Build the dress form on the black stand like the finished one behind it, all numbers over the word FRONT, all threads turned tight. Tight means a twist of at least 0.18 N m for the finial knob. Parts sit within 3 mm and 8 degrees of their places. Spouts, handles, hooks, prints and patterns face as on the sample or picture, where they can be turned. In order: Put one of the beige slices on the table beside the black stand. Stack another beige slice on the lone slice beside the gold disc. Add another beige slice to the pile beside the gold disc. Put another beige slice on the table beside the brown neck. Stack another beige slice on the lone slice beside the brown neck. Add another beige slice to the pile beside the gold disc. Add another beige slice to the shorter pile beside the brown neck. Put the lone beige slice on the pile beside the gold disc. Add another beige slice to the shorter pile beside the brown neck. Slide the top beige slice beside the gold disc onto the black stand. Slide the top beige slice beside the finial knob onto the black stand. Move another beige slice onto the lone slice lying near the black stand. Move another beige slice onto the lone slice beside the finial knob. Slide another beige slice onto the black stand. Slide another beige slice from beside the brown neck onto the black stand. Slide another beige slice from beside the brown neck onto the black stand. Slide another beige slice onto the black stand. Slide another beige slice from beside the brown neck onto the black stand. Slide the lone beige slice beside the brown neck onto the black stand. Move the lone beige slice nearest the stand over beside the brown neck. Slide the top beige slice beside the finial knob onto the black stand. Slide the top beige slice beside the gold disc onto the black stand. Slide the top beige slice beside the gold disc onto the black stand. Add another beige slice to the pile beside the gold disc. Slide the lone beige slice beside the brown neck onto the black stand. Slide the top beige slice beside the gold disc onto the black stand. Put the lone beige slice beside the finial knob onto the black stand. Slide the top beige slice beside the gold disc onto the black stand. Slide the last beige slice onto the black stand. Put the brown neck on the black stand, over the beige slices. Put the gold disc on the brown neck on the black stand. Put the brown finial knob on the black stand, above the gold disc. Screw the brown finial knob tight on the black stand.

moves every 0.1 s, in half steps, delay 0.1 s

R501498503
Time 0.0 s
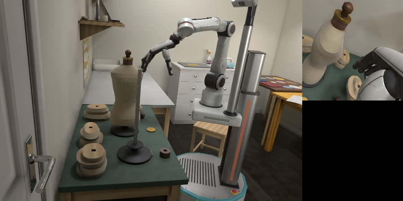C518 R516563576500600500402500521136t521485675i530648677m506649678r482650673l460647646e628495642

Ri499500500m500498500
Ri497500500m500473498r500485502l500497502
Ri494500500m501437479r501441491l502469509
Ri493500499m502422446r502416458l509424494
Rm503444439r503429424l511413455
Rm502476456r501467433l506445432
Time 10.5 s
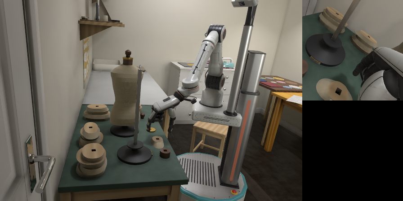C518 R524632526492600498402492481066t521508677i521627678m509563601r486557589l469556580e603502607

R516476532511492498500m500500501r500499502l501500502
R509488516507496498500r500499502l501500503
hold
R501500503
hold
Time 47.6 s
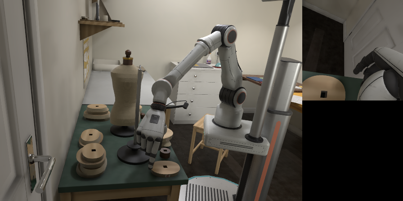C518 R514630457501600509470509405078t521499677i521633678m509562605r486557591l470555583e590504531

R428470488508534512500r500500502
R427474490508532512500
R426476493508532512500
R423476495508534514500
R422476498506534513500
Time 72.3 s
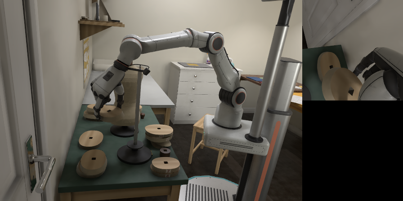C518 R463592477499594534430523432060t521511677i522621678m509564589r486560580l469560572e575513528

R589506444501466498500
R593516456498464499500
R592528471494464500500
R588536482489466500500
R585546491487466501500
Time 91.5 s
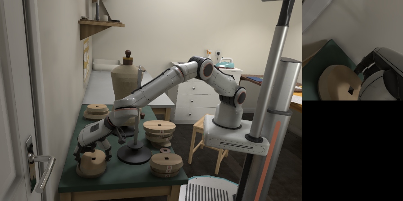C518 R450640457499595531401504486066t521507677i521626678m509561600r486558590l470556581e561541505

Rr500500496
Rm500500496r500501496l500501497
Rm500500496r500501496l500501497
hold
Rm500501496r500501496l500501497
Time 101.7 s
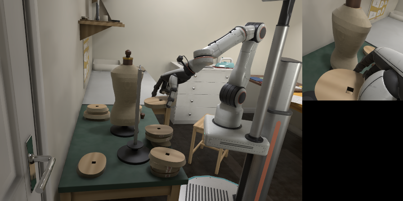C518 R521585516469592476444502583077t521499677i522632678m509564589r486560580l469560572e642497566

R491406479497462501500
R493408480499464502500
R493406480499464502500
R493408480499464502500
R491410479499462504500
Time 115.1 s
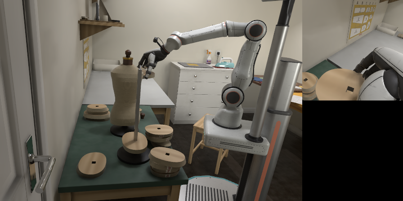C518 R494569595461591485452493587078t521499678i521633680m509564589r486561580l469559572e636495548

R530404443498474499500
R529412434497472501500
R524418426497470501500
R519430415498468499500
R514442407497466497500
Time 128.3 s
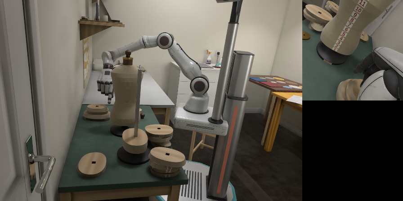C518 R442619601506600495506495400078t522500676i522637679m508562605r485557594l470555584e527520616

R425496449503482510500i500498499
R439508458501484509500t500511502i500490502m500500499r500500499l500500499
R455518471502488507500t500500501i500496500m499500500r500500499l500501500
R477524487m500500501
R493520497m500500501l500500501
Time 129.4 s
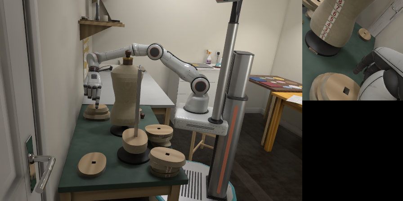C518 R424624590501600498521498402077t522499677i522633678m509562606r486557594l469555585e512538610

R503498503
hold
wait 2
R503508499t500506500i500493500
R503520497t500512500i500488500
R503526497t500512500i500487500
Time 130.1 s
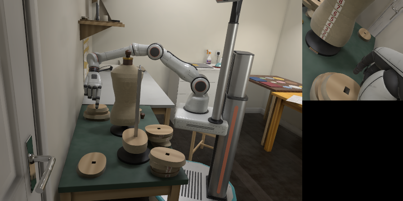C518 R424625590500600498521498402075t522501677i522632678m509562606r486557594l469555585e512538611

R503522499t500512500i500487500
R504516500t500511500i500487500
R504510501t500499500i500499500
Rt501514500i501486500m500500497r500500498l501500498
Rt502530497i503471496m500499495r500500496l501501496
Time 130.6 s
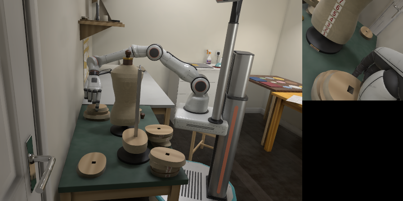C518 R425630589500600498521498402056t521512677i521618678m509562606r486557594l469555585e511539610

Rt503543493i504458492r500500496
Rm500500495r500500496l501501496
R502498501t503544492i504457491m500500495r500500496l501501496
R502482501r500500496
R502462494m500500496r500501496l500501497
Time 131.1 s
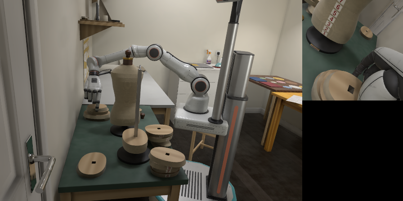C518 R425630589501600498521498402054t522514677i521617678m509561598r486557588l470557579e511539610

R505436470502502501500m500500496r500501496l500501497
R510428440504506500500
R511430419506510500500m501500496r499501496l500501497
R510442410506510500500
R512448406506510500500t502543492m500501497r499501497l500501497
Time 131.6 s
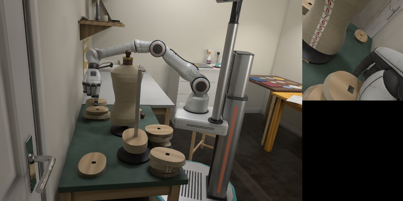C518 R426616578501600501516501401054t522514677i521617678m509561593r486558583l470558575e516531605

R513448407506510500500
R515446408504510500500m500502499r500502499
R515448409504510501500
R515448409505510504500
R518450406506510502500m500501499r499502499
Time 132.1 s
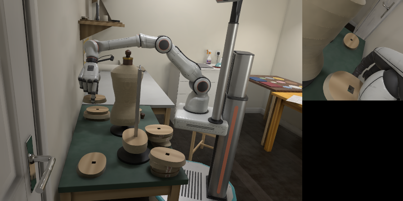C518 R429602553501600508507508401055t521514677i521617678m509563590r486560580l469559572e522524593

R518452406503512503500
R520456405503512503500
R526458407504510506500
R529464404504510506500
R534474404502512505500
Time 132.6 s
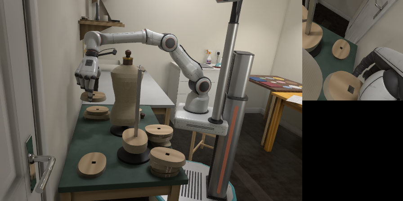C518 R433590527500599514496514401055t521514677i521617678m509564589r485561579l469559572e528520583

R536484404500512506500
R535500406500512506500
R533518406498512506500
R528536408496510505500
R523550415494510504500
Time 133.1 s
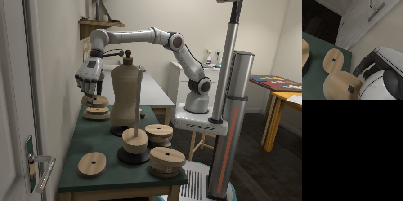C518 R442589501498599516484516402055t521514677i521617678m509564589r485561579l469559572e535518573

R517560421493510502500
R511568425489508500500
R505574429489508500500
R505578436489510500500
R507580436487508500500
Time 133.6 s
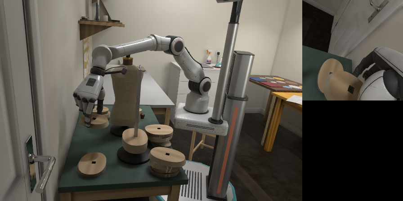C518 R446606479499599511476511404055t521514677i521617678m509564589r485561579l469559572e534524564

R510580440487508501500
R513582441487510501500
R518580447489510502500
R517576461490506503500
R513566477494504504500
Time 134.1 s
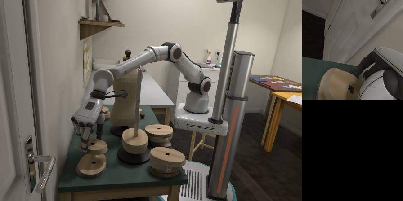C518 R448625463501600503468503405055t521514677i521617678m509564589r485561579l469559572e531532556

R505550491
R503536499
R499520504497500501500
R500510504
R501504503
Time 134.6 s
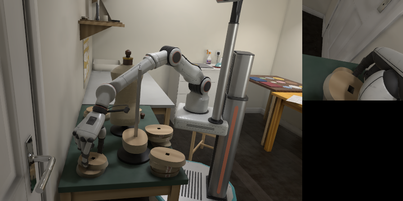C518 R450640458499600499466499406055t521514677i521617678m509564589r485561579l469559572e530536553

hold
hold
R504498501498500499500t502533495i503467495
R501498503499500497500t500511500i501489500
R501498503499500497500t500499500i500501500l500500501
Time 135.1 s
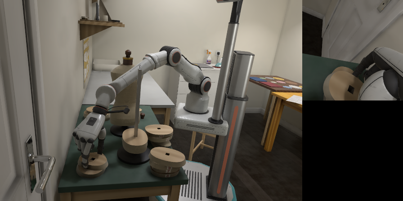C518 R450641458500600499466499406056t521514677i521617678m509564589r485561579l469559572e530536553

R501498503499500497500t500499500i500501500l500500501
R502498501499500497500t501499500i500502500l501500500
R500494500499500497500t500498500i500502500l501500500
R501476503t500495500i500505500m500499503r500499502l501499501
R502452507t500490500i500510500m500499508r500500505l500500504
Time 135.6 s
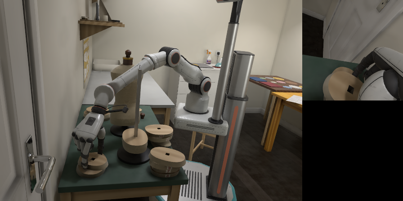C518 R450640458502600498466499406061t521510677i521621678m509564589r485561579l469559572e529537553

R498426523502498501500t500488500i500514500m500499508r500499506l500499505
R496414539506494500500t500486500i500516500m499500509r501495507l502496506
R492408555508492501500t500487500i500513500m499500508r500497508l501497507
R493412564510492502500t500492500m500499507
R496416569511492500500r500501505l500501504
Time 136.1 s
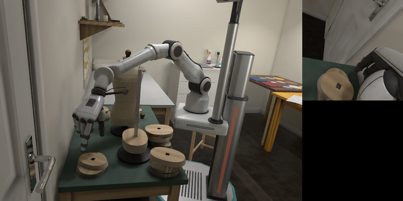C518 R448620467501600502469502405091t521490677i521642678m509563602r486557590l469555581e532529559

R496416569513492500500m500499502r500500503l501500502
R495418571513492500500l501500502
R494420573511492500500
R490426578511492500500
R486432584509492499500
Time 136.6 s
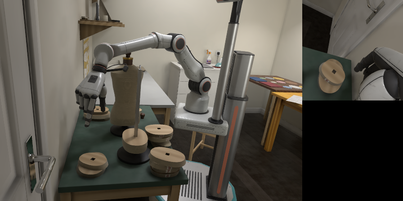C518 R446599486499599510476510403091t521490677i521643678m509561605r486557594l470556585e536520567

R480442589507490498500
R476454593506490496500
R471472600504490495500
R468488603502490494500
R466504603500490494500
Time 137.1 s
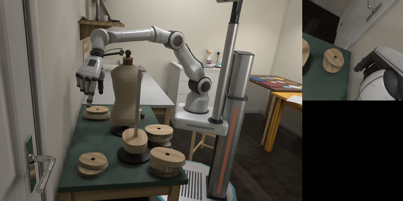C518 R440587510499599514485513402091t521490677i521643678m509561605r486557594l470556585e535516576

R469518601498488493500
R471530600498488495500
R476536600497490497500
R482542600497492497500
R485544599494492498500
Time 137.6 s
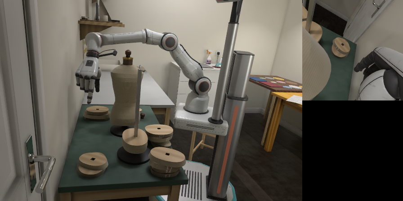C518 R432594536502599511496511401091t521490677i521643678m509561605r486557594l470556585e528520586

R488546596494490498500
R490548596496490499500
R491548593496492500500
R491548593496492500500
R492550595496492500500
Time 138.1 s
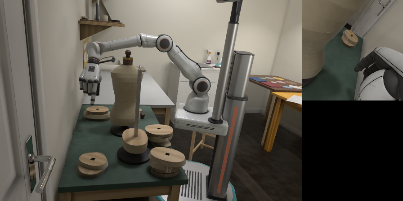C518 R428607562502600505504505400091t521490677i521643678m509561605r486557594l470556585e523523597

R490550595496492500500
R493552593496492500500
R495552588496492500500
R498550570496494500500
R497546548497496501500
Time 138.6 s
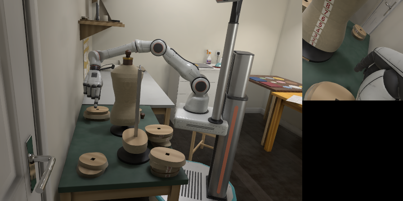C518 R426621586501600499512499401091t521490677i521643678m509561605r486557594l470556585e516531608

R499536525
R501524509502498501500
R503510503
hold
hold
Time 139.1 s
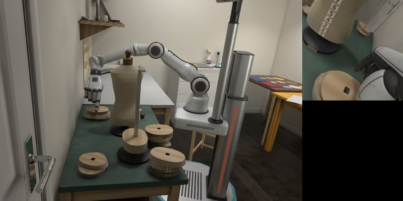C518 R425629590500600498514498401091t521490677i521643678m509561605r486557594l470556585e514536611

hold
R503510499t500501500i500497500
R503522497t500507500i500491500
R503528497t500511500i500488500
R503522499t500510500i500489500
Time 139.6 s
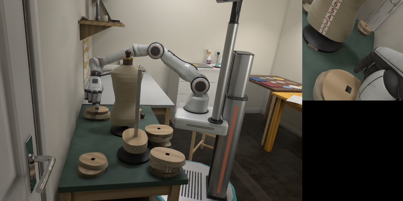C518 R425632590500600499514499401083t521494677i521636678m509561605r486557594l470556585e513536611

R502516501500498500500t500509500i500489500
R502508501t500510500i500489500
R502504501500500500500t500504500i500495500
Rt501520501i502480501m500500497r500500497l501500497
Rt502537499i503465498m500500495r500500496
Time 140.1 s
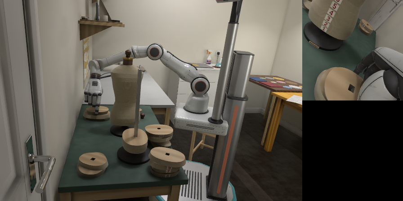C518 R425636590501600499514499401070t521502677i521627678m509561605r486557594l470556585e512538611

Rt502543497i503459496r500500496l501501496
R502496501t502544496i503457495m500500495r500500496l501501496
R504480501m500500496r500500496
R507462505500502500500m500500496r500501496l501501497
R525456520500514500500m500500496r500501496l500501497
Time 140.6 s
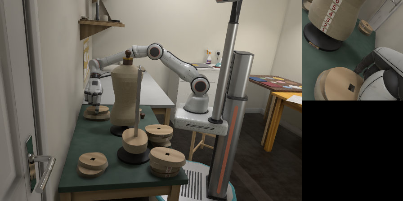C518 R426633590501600499514498401067t521505677i521626678m509562597r486557587l470557579e512538611

R546462536500526500500m501500496r500501496l500501497
R561476548498534499500m501500496r500501496l500501497
R565490550498536499500m500501496r500501496l500501497
R564502552500536500500
R565502550500536500500m500502498r499502498l500501498
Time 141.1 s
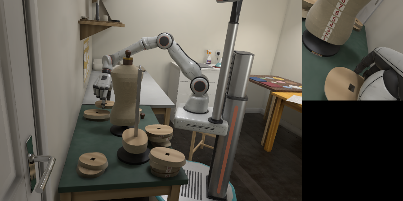C518 R439628600500600498487498401067t521505677i521626678m509562591r486559581l469559574e526521615

R565502548500536500500
R565504548501536498500
R565504548501536498500m500500499r500502499
R564504547500536500500
R564504545500536500500
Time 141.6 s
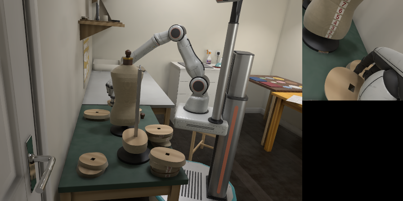C518 R454629612500600498457498410068t521505677i521626678m509564589r486560580l469560572e544507617

R566506546503536499500
R567508544503536499500
R564510541503534499500
R549524533503526499500
R532536523503516499500
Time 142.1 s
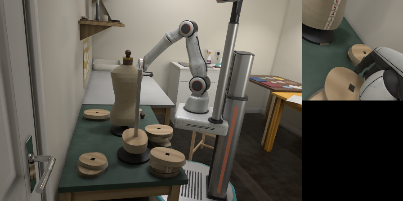C518 R473632625499600498427498432068t521505677i521626678m509564589r486561579l469560572e561500616

R517540511503508499500
R506532502
R501520498
R500510500
R502504501500500500500
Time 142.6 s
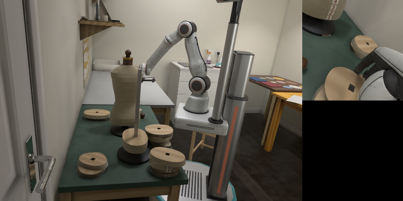C518 R476641627499600499423499436068t521505677i521626678m509564589r486561579l469560572e559501618

hold
hold
Rt501532499i502467498
R500500500499500497500t500511500i500489500
R500500500497500497500t500499500i500501500
Rt500499500i500501500
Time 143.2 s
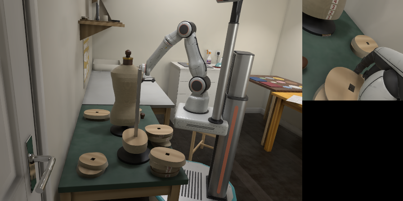C518 R476641627500600498423499436069t521505677i521627678m509564589r486561579l469560572e559501619

R502498501498500499500t500499500i500501500
R502494501499500497500t500499500i500501500
R500476500499500497500t500495500i500506500m500499503r500499502l500499502
R494456498498498499500t500488500i500513500m500499508r500500505l500500504
R478450485499488502500t501484499i501513500m500497510r500499506l500498505
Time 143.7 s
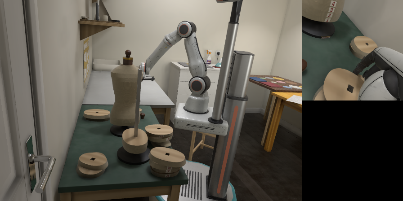C518 R476638627502600496423499436077t521499677i521633678m509563590r486561581l469559573e559501619

R460456470499476502500i501511499m500498510r500495507l501497508
R445470458498470499500t500495499m499500508r500496506
R440484456497468501500i500502499m499501506r500498506l501500504
R436492453497466501500t500501500r500501505l501500502
R438494454497466501500t500501500r500500503l501500502
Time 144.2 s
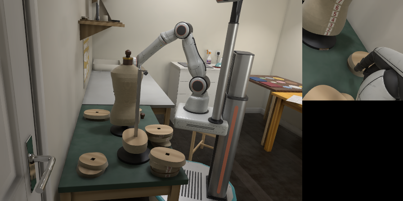C518 R464629619501600496438498421096t521485675i522644678m509561604r486557590l469556582e554503617

R436494453497466503500r500500502
R439496452497466503500l500499502
R439496452497466503500
R439494452499468504500
R439494452499468504500
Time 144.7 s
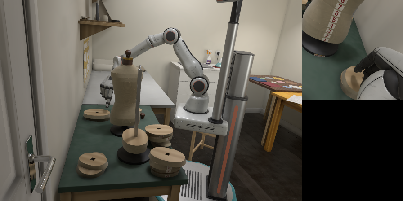C518 R445628605502600495470496405094t522486676i522641679m508562605r486557594l469555585e536513617

R440496450497466503500
R440500450497466503500
R443502453499468504500
R453512459499474504500
R464522470499482504500
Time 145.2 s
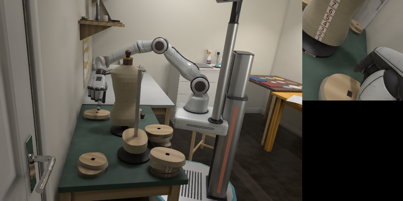C518 R429628592502600495501495400094t521486676i522641679m508562605r486557594l469555585e519528613

R480524484499490502500
R493522495499496502500
R501512503
hold
hold
